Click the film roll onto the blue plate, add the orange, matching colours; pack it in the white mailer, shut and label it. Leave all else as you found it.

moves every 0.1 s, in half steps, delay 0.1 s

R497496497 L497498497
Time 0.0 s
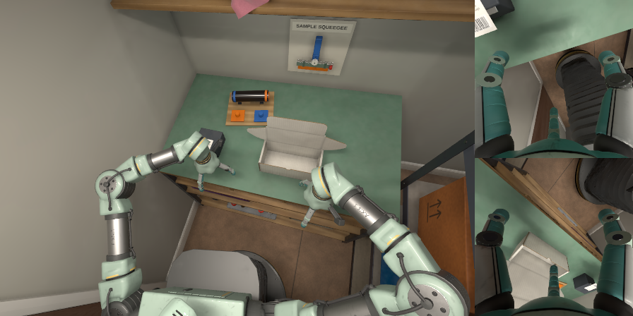C564 R536708301500600500400500507142t500418647i571541647m429541647e567635238 L443722340500600500600500493142t500582647i571459647m429459647e379664309

R497494497 L497494497
R499484498e498488507 L497484497e504490502
R499470498e498474507 L499470498e504476502
R499454498e498458507 L499454498e504460502
R497442497e497448505 L497444497e504450499
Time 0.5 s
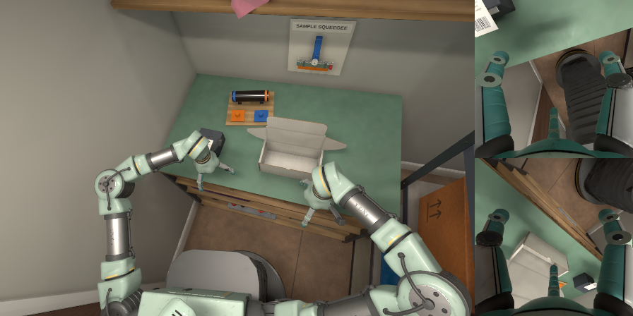C564 R536705301500600500400500507142t500418647i571541647m429541647e567631238 L443719340500600500600500493142t500582647i571459647m429459647e379660309

R497438497e495446504 L497438497e504446499
R497442497e497448505 L497442497e504448499
R497446497e498450507 L499446498e504452502
R497444497e498448507 L499446498e504450502
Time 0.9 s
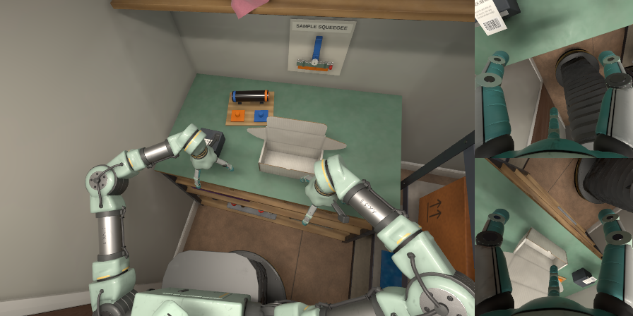C564 R536695301500600500400500507142t500418647i571541647m429541647e566622238 L443709340500600500600500493142t500582647i571459647m429459647e379650309

R499444498e498448507 L497446500e504450502
R497446497e498448507 L497446497e503450500
R497446497e498450507 L497448497e503452500
R496448498e498450507 L497448497e503452500
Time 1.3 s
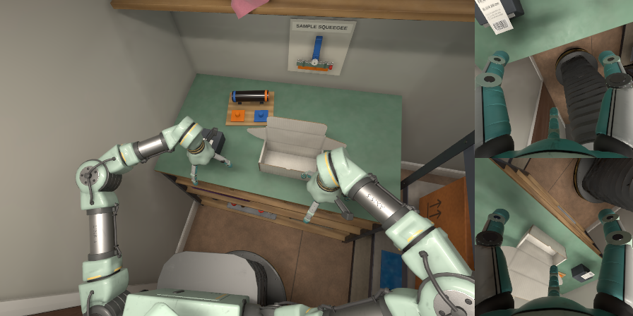C564 R536687301500600500400500507142t500418647i571541647m429541647e566615238 L443701340500600500600500493142t500582647i571459647m429459647e379643309

R497450497e499452508 L497450497e504454502
R499448498e498450507 L496448498e504452502
R497448497e499450508 L497450497e504454502
R497448497e499450508 L497448497e504452502
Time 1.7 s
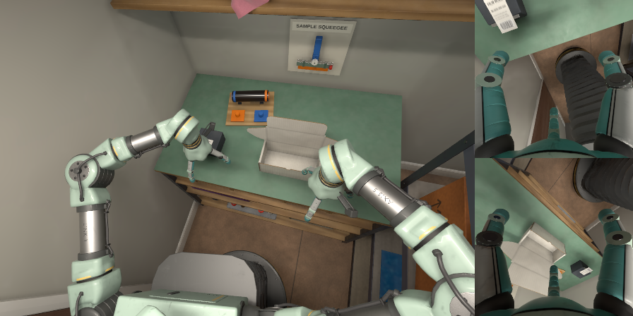C564 R536677301500600500400500507142t500418647i571541647m429541647e566603238 L443691340500600500600500493142t500582647i571459647m429459647e379632309

R497452497e500452510 L497452497e503456503
R497462497e502458512 L497462497e503464503
hold
hold
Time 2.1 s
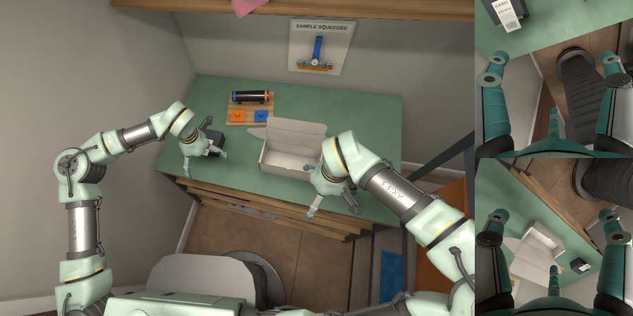C564 R536670301500600500400500507142t500418647i571541647m429541647e567597238 L443684340500600500600500493142t500582647i571459647m429459647e379626309

L497498500
hold
hold
hold
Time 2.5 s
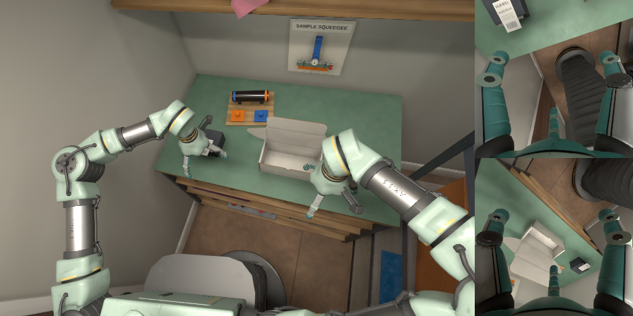C564 R536670301500600500400500507142t500418647i571541647m429541647e567596238 L443684340500600500600500493142t500582647i571459647m429459647e379626309

hold
B501501496
L497496497 B504502488
R497496500 B507504478
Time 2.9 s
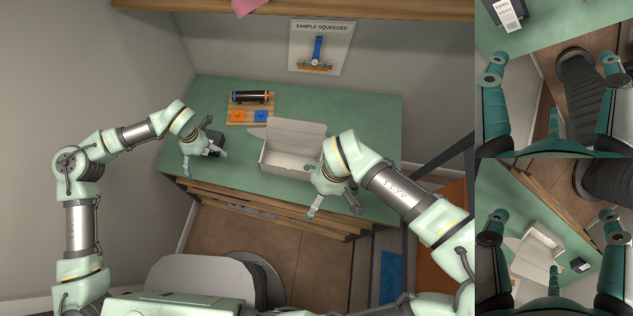C564 R537670300500600500400500507142t500418647i571541647m429541647e567596238 L443683340500600500600500493142t500582647i571459647m429459647e379625310

B510506468
B513507458
B516508449
B518510442
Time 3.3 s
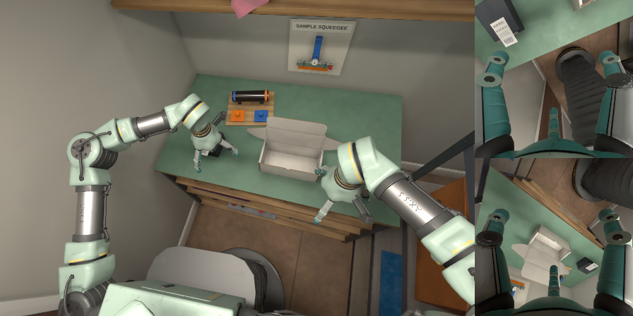C564 R543670295500600500402500518142t500418647i571541647m429541647e567596231 L455683344500600500598500482142t500582647i571459647m429459647e386625319

B521511435
B523512429
B524513424
B525513420
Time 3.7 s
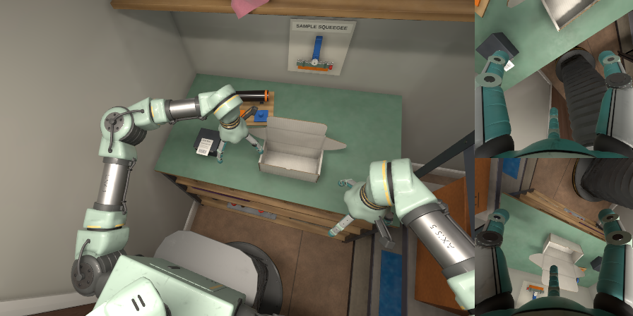C564 R555670283500600500407500536142t500418647i571541647m429541647e566596217 L477683349500600500593500463142t500582647i571459647m429459647e404625337

B526513418
B527513417
B526513418
B526513419
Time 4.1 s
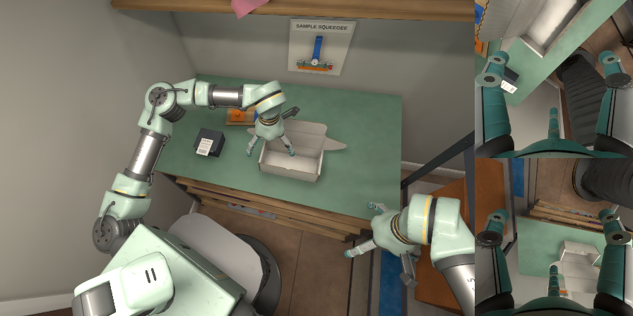C564 R565670266500600500418500558142t500418647i571541647m429541647e560596199 L506683348500600500582500442142t500582647i571459647m429459647e432625354

B525513422
B524513426
B521512431
B519510437
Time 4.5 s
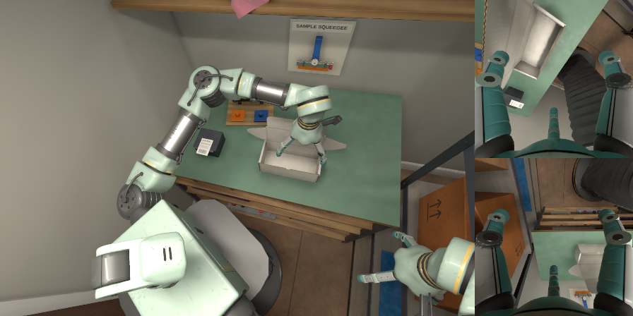C564 R571670248500600500433500575142t500418647i571541647m429541647e550596183 L532683342500600500567500425142t500582647i571459647m429459647e461625364

B517509445
B515508453
B512507462
B509505472
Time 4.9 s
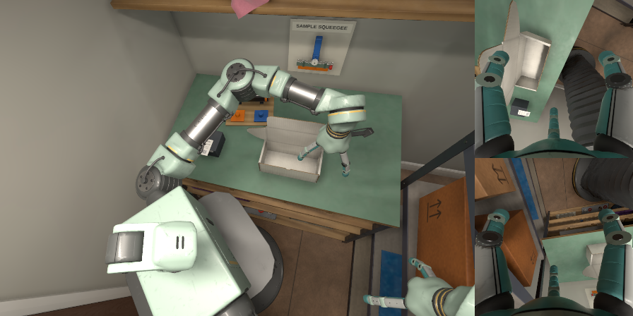C564 R572670235500600500446500584142t500418647i571541647m429541647e541596174 L548683333500600500554500416142t500582647i571459647m429459647e483625366

B506503482
hold
hold
hold
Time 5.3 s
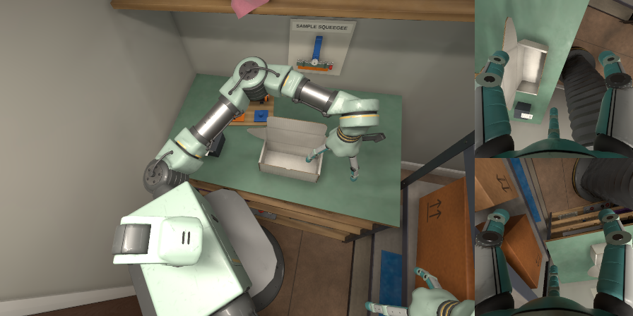C564 R572670231500600500450500586142t500418647i571541647m429541647e537596171 L553683331500600500550500414142t500582647i571459647m429459647e491625367

R493508485504496499500 L486504499492502499500 B500500499
R491522471510490500500 L477514498482504497500
R490546451518482500500 L465528495468506496500
R487566441525478502500 L456536487457508492500
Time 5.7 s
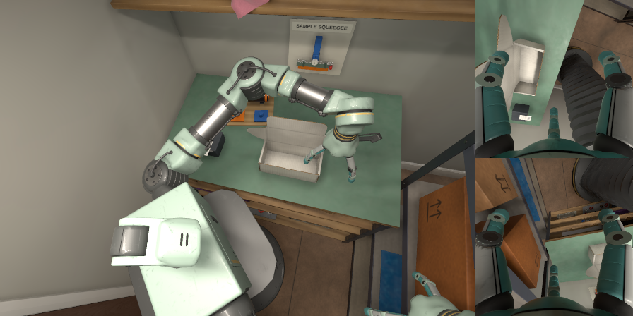C564 R571672228500600504447497585142t500418647i571541647m429541647e537598167 L551685330501600494549494413142t500582647i571459647m429459647e490627369

R481586440531474503500 L446544485444508489500
R476594449533472502500 L444544486437506487500
R473582470528474500500 L451534491446504488500
R474562488523480499500e489620449 L462522498457500489500
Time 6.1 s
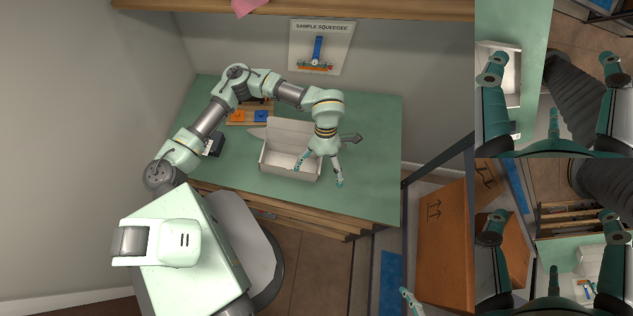C564 R569687219496597522435481573142t500418647i571541647m429541647e533619148 L542692327506592462544463418142t500582647i571459647m429459647e479643382

R478546495517486499500e490598466 L469512500468498490500
R479542497516486500500e488572476 L470510501471496490500
R476544499516486500500e482532481 L469508500471496490500
R464556507523482499500e474490485 L458504506462492485500
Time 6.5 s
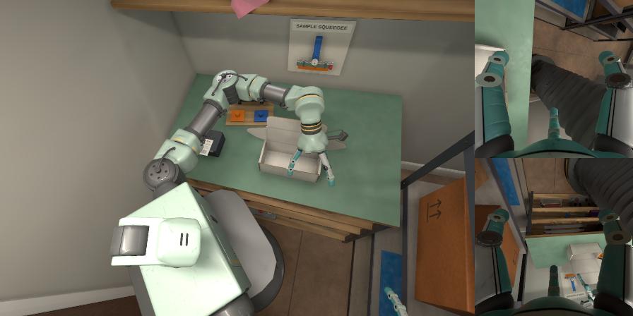C564 R565696218494594533428473563142t500418647i571541647m429541647e531639140 L537695326512582444542445428142t500582647i571459647m429459647e469656389

R452568514529478497500e473476486 L443500513452486480500
R439578527536474496500 L425494526447478474500
R432578541540470495500 L413486536446470472500
R430572553543470493500 L401474546450460471500
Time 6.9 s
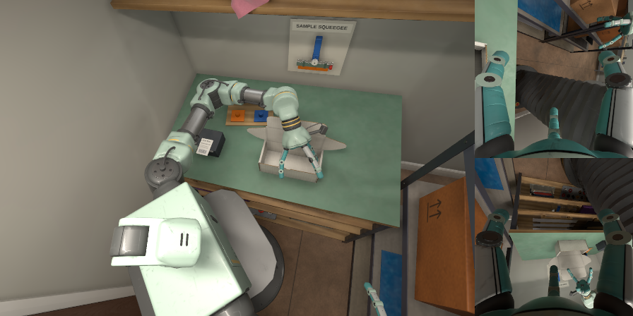C564 R557708222489587548419464547142t500418647i571541647m429541647e526636138 L528694328528561426539423450142t500582647i571459647m429459647e450668395

R429564562542470491500 L394464554456452472500
R429552564539474491500 L394456554467450476500
R433540561535478489500 L399454547476452481500
R446528550529482491500 L417460535486460486500
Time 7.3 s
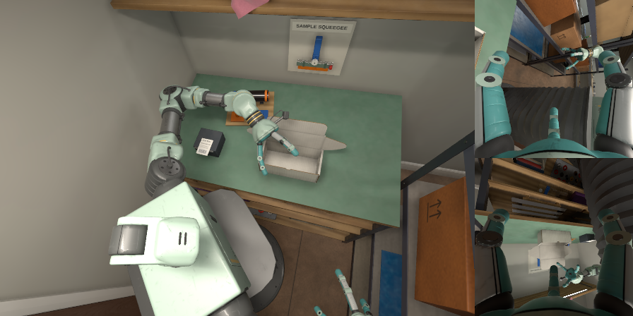C564 R545719233483573566411460522142t500418647i571541647m429541647e527643137 L511688337557536426534408482142t500582647i571459647m429459647e413673397

R459520539521486493500 L437468524494470492500
R474510525513492497500 L463478512497482497500
L483488504
L494496502499498498500
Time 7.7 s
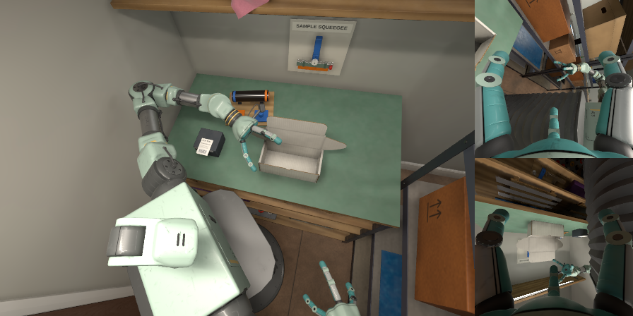C564 R538723240480565573409461510142t500418647i571541647m429541647e530651138 L501683341571530436532406491142t500582647i571459647m429459647e391660393

L497498500
hold
hold
hold
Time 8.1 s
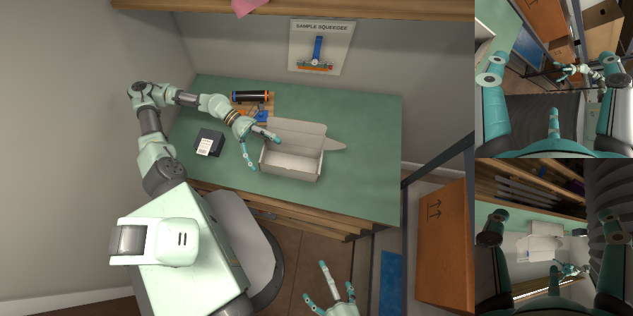C564 R538723240480565573409461510142t500418647i571541647m429541647e530651138 L501682342571529436532405492142t500582647i571459647m429459647e390659393

hold
L494496499
R497496500
hold
hold
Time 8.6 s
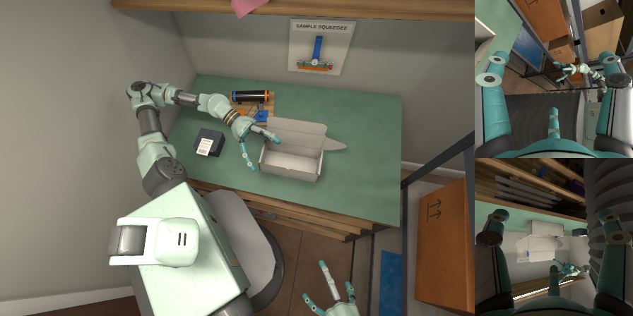C564 R538722240480565573409461510142t500418647i571541647m429541647e530651138 L500682342571529436532405492142t500582647i571459647m429459647e390658393

hold
R499498498
R503498500502500496500
R512494505505502491500
R527490511510506484500
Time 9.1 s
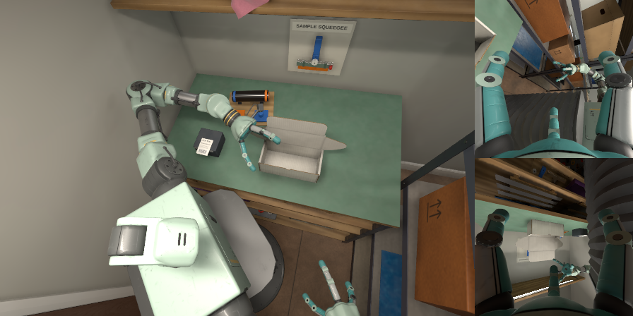C564 R538722241481565574408462510142t500418647i571541647m429541647e530651138 L500682342571529436532405492142t500582647i571459647m429459647e390658393

R544482518514510476500
R559474524519514466500
R573464528525516458500
R580454527529518453500
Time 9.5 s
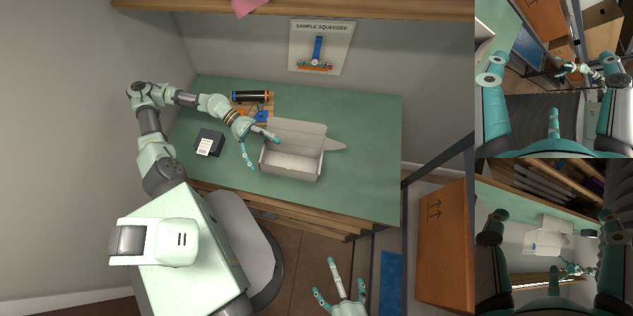C564 R547719244496560580404476513142t500418647i571541647m429541647e530651138 L500682342571529436532405492142t500582647i571459647m429459647e390658393

R587442524530520449500
R586432519532522445500
R581424513531522443500
R572420505531522446500
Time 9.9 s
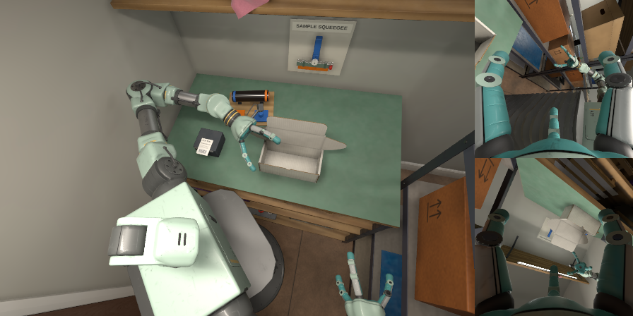C564 R563709249522542588403503522142t500418647i571541647m429541647e530651138 L500682342571529436532405492142t500582647i571459647m429459647e390658393

R562420500528520449500
R551424496524518454500
R540434492522516461500
R529446491517512470500
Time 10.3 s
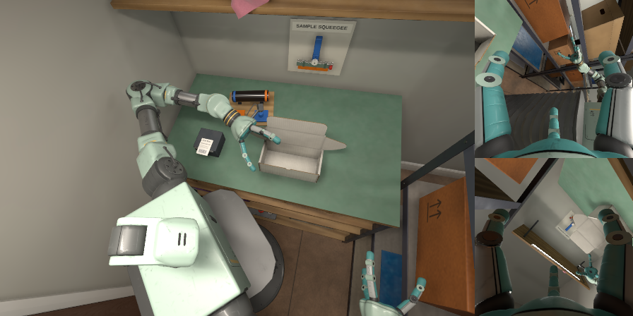C564 R575695249541518590410527536142t500418647i571541647m429541647e529651138 L500682342571529436532405492142t500582647i571459647m429459647e390658393

R518462493512508480500
R507476496507504486500
R502488499503502495500
hold
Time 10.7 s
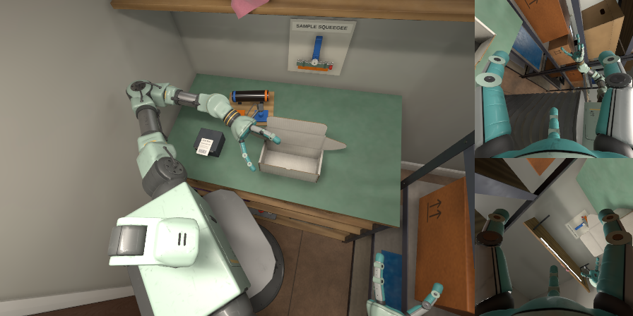C564 R578688248546506588416535542142t500418647i571541647m429541647e529651138 L500682342571529436532405492142t500582647i571459647m429459647e390658393

hold
hold
L498496501500498500500
L504494505502496496500
L514490514505490491500
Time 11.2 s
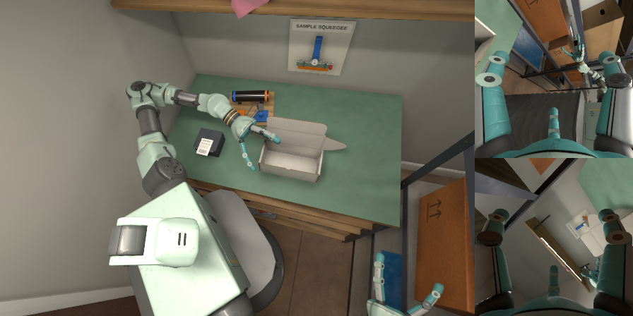C564 R578688249547506588416534542142t500418647i571541647m429541647e529651138 L500682342571529436532405492142t500582647i571459647m429459647e390658393

L527484527509484482500
L539476541514476476500
L548468554517470468500
L551456564521464462500
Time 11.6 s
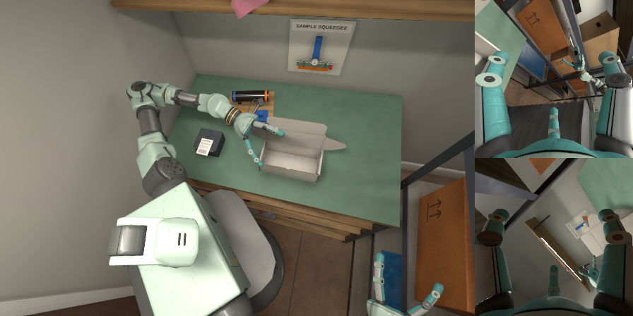C564 R578688249547506588416534542142t500418647i571541647m429541647e529651138 L506679347580524445522403489142t500582647i571459647m429459647e390658393

L547446573521462457500
L543436576521458454500
L534430578521458454500
L524426576520458455500
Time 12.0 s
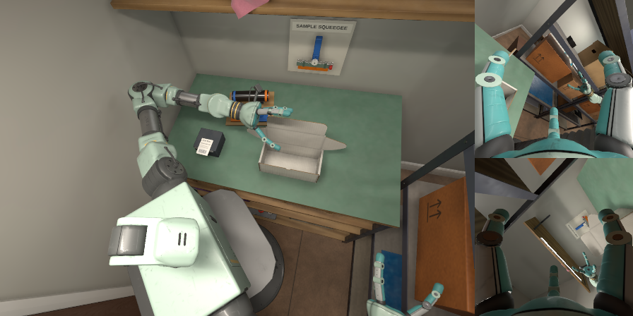C564 R578688249547506588416534542142t500418647i571541647m429541647e529651138 L515669361594507468500402479142t500582647i571459647m429459647e390660393

L513426569520462458500
L503432560516466460500
L497438549516470466500e504504502
L494452536511478473500e503498503
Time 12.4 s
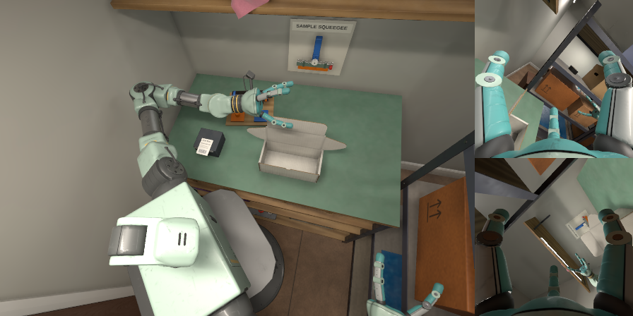C564 R578688249547506588416534542142t500418647i571541647m429541647e529651138 L518656373598485489482407466142t500582647i571459647m429459647e391661393

L494466524509484482500e504500502
L495482512
hold
hold
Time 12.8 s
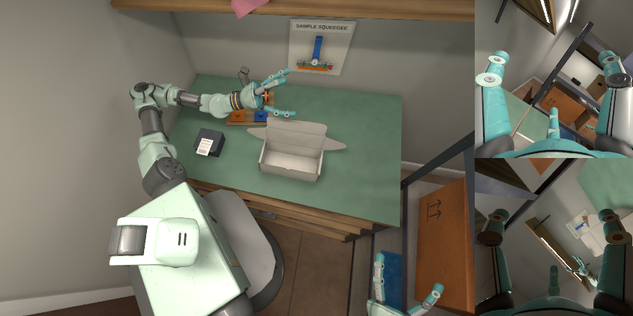C564 R578688249547506588416534542142t500418647i571541647m429541647e529651138 L517651378597476497477411460142t500582647i571459647m429459647e391660393

hold
R500504510501504492500t500506500i495497500m505497500 L493502511495496504500t500495500i496503500m504503500
R502512524504508483500t500512500i490494500m510494500 L489508527492490509500
R503524544507514471500t500511500i490494500m510494500 L481518549487482519500t500495500i496502500m504502500
R506532560509518461500t500509499i491495499m509495499 L476530564480474527500t500496500i496502500m504502500
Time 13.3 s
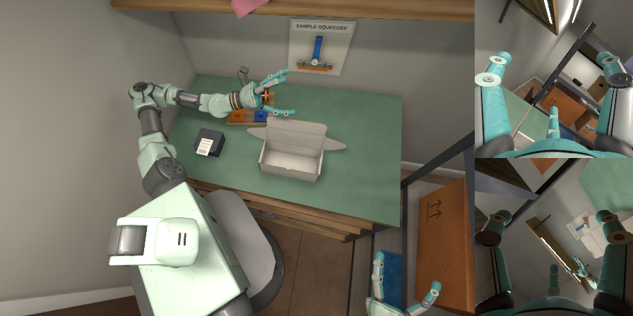C564 R579689250548504587418538544136t500424647i566538647m434538647e531655139 L517652380597478500479410462140t500578647i568461647m432461647e390659393

R505544581509524451500t500506500i491495500m509495500 L468542581472468531500i496502500m504502500
R503552601504528445500t500505500i490495500m510495500 L466554591464466535500t500497500
R492556616495530447500t500506500i490494500m510494500 L463562596458464534500t500499500i499500500m501500500
R484554622486528455500t500507500i490494500m510494500e519656630 L460570596456464534500t500491502i487507502m513507502
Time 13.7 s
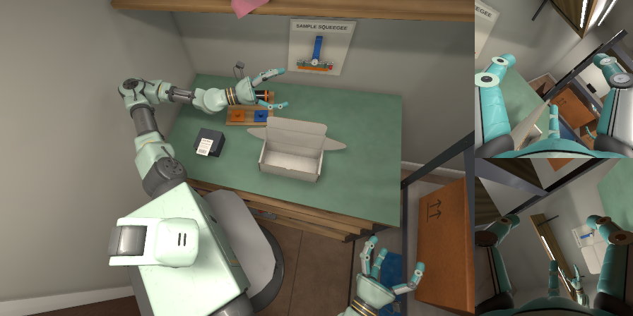C564 R580696263557485580437555555111t500434647i554531647m446531647e536683150 L513659393598496519501403474130t500574647i563464647m437464647e385652391

R470552624473524468500t500508500i490494500m510494500e519620627 L459574591454464533500t500499500i499500500m501500500
R462548620462520479500t500508500i490494500m510494500e520590624 L458578590452464532500t500492502i488507502m512507502
R451540613451516494500t500508500i490494500m510494500e525562617 L461582584450462531500t500503499i506497499m494497499
R445534606443510506500t500508500i490494500m510494500e529542619 L461584582449462529500t500503499
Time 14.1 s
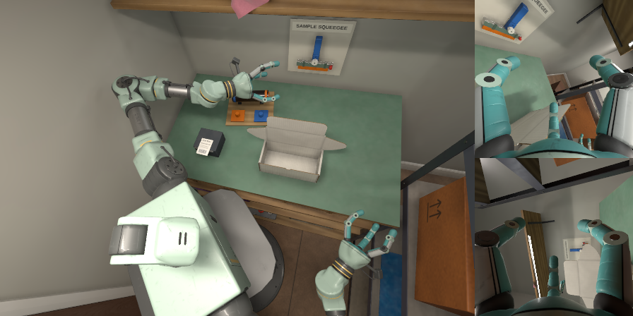C564 R577706284565481573460574555087t500443647i542524647m458524647e539707172 L506673411590523536523403504118t500569648i557467648m443467648e383648390

R439528595437504518500t500509500i489494500m511494500e536524618 L463584575449462529500
R438524585436498527500t500511500i490494500m510494500 L463584572452462530500
R438520572434494534500t500512500i495497500m505497500 L465586568452460530500i501499499m499499499
R439516564435490538500t500512500i496498500m504498500 L467588567453458531500
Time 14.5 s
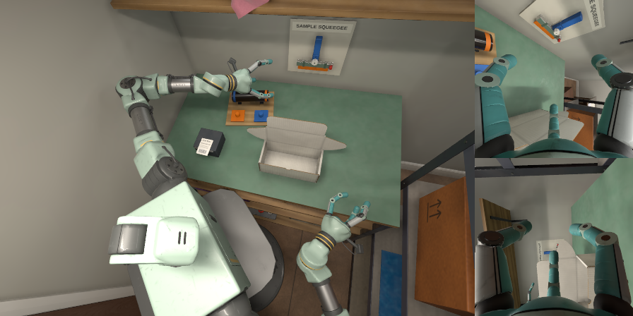C564 R567712302569511571456585529061t500454647i530517647m470517647e544713192 L499689426574550544535414538127t500572647i562464647m438464647e386652391

R439512555438488541500t500512500m502499500 L467590564453458531500
R442510549440486544500t500507498i488493496m512493496e521482638 L469590562454458533500
R442508543443484547500t500502500i499499500m501499500e520470634 L469592562457456533500
R444506539444484549500t500502500e525452627 L469594560458454534500e592560517
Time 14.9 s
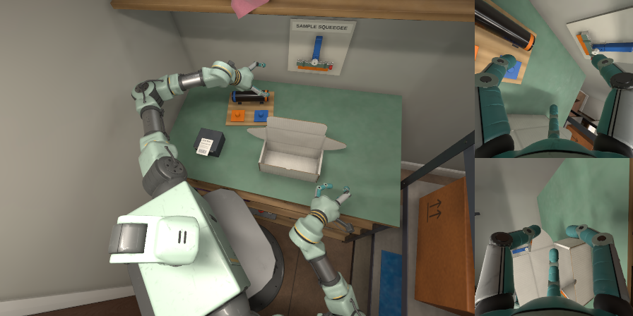C564 R557716313557552563436577495044t500468646i525515646m475514646e548713216 L493706438552574542535436569128t500572647i562464647m438464647e394663394

R446506535447484549500t500501501 L469596557463456536500
R449504532450484549500 L472594554465456537500
R454504525456484547500 L474590547468462534500
R460504520462486542500 L478582539473466530500
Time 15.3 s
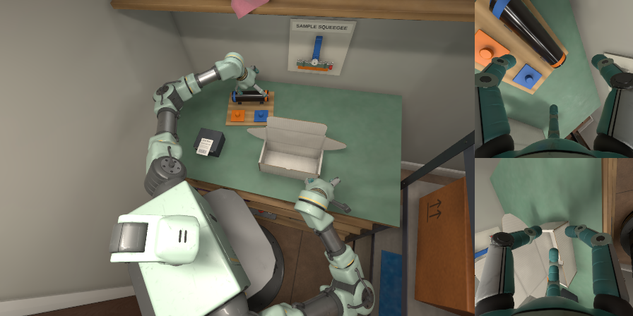C564 R547718320532583546420550467043t500470647i526514647m475514647e553703236 L487724449524592532524463590128t500572647i562464647m438464647e410672397

R469506513473490533500 L482566528481476524500
R478506508481492524500 L487552516488482517500
R484504503489496515500 L489532506495490509500
hold
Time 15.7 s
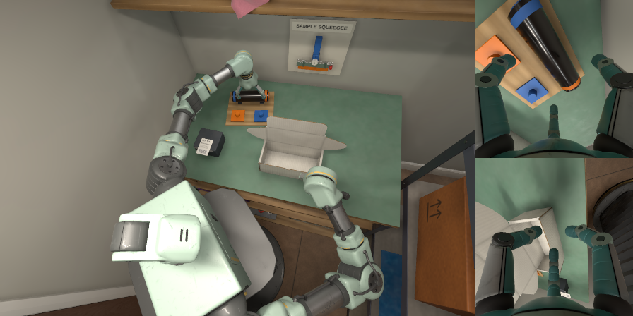C564 R541720323510595530414524454044t500470647i526515647m474515647e556694245 L483737455505598520513479597128t500572647i562464647m438464647e426678397

hold
hold
L500496497
hold
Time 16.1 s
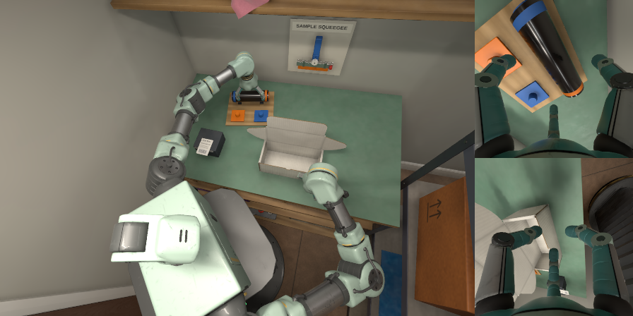C564 R540720323507596528414520453044t500470647i526515647m474515647e556693246 L483739455503598520511480597128t500572647i562464647m438464647e428679396

L500498497t500496500i497502500m503502500
L499510498t500487500i490506500m510506500
R499498496 L498528501i490506500m510506500
L497540503i490506500m510506500
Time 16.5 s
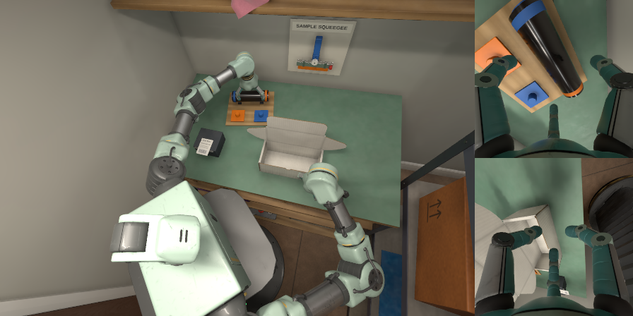C564 R540721323507596528414520453044t500470647i526515647m474515647e556693246 L483740455503598520511480597120t500567647i559466647m441466647e428679396

L498544504t500496500i490506500m510506500
L498542504t500497500i490506500m510506500
L501542504t500495500i490506500m510506500
L500536503t500493500i496503500m504503500
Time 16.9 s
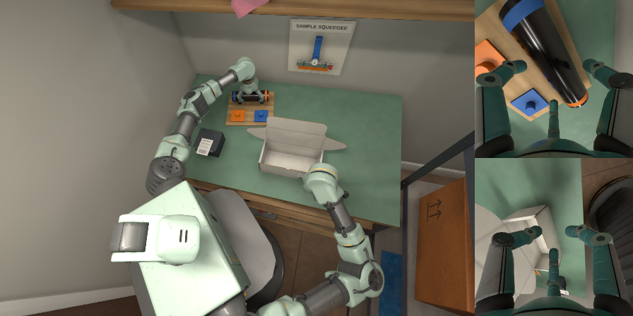C564 R540721323507596528414520453044t500470647i526515647m474515647e556693246 L483748457503598520511480597094t500558647i546473647m454473647e431682395

L500530503t500491500i496502500m504502500
L498524501t500491500m502501500
L498522501t500495499i488507498m512507498
L498514501t500482497i472517492m528517492
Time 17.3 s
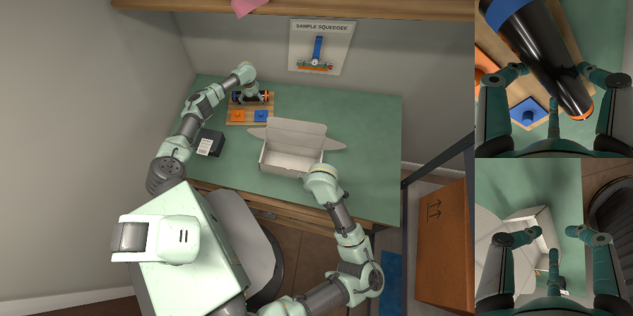C564 R540721323507596528414520453044t500470647i526515647m474515647e556693246 L483755458503598520511480597080t500549647i541476647m459476647e434685394

Lt500470492i461524482m539524482
Lt500475494i471519487m530519487
Lt500477495i483515493m517514493
Lt500484498i499510501m502509501
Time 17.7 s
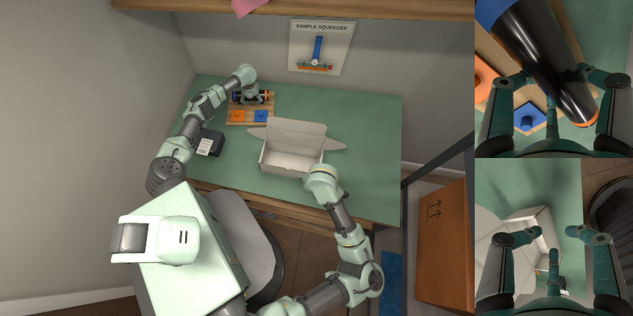C564 R540721323507596528414520453044t500470647i526515647m474515647e556693246 L483757458503598520511480597051t500547646i519481642m481482642e436686393

Lt500488499i504508502m497507502
Lt500491499i504506501m497505501
Lt500493500i505505501m495504501
Lt500494500i506504501m494503501
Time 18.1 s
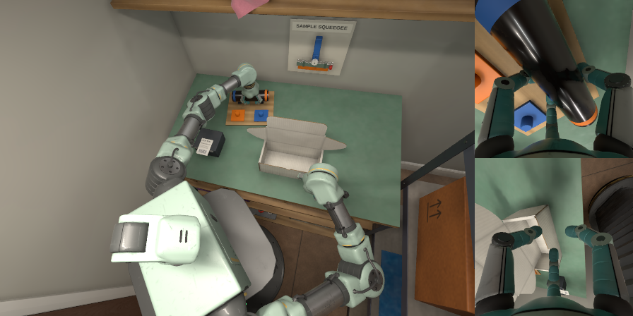C564 R540721323507596528414520453044t500470647i526515647m474515647e556693246 L483757458503598520511480597055t500548647i522480644m479481645e436686393

Lt500495500i507503501m493503501
Lt500496499i507503501
Li507503501m494502501
Lt500496500i506502501m495502501
L499494493t500497500m495502501
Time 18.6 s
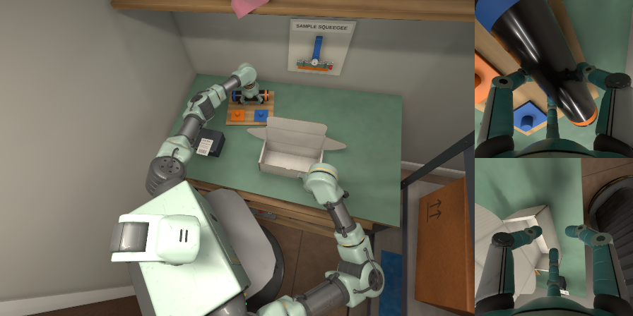C564 R540721323507596528414520453044t500470647i526515647m474515647e556693246 L483757458503598520511480597060t500549646i526480645m474481646e436685393

L501492492
hold
Li503502500m497501500
hold
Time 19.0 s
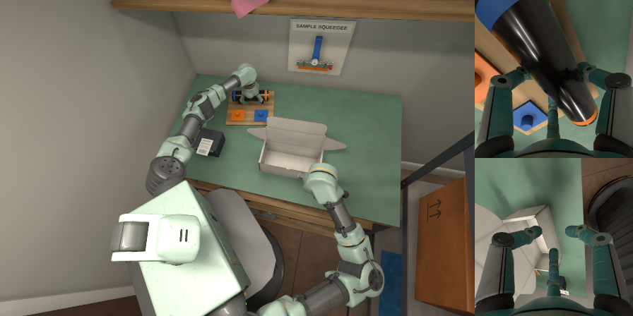C564 R540721323507596528414520453044t500470647i526515647m474515647e556693246 L483757458503598520511480597064t500550647i529480646m471481646e436686393

hold
Lt500490499i494506498m506506498
Lt500476495i479515491m522514490
Lt500463489i465523479m536522479
Lt500458484i461525472m539525472
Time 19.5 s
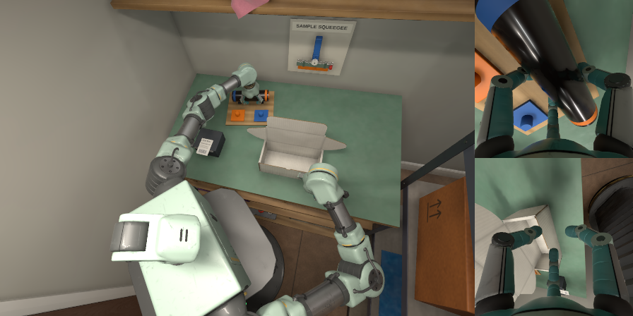C564 R540721323507596528414520453044t500470647i526515647m474515647e556693246 L483757458503598520511480597057t500548647i525482645m476482645e436686393

Lt500457484i466526474m533525474
Li473525478m526525479
Li477525481m522525481
hold
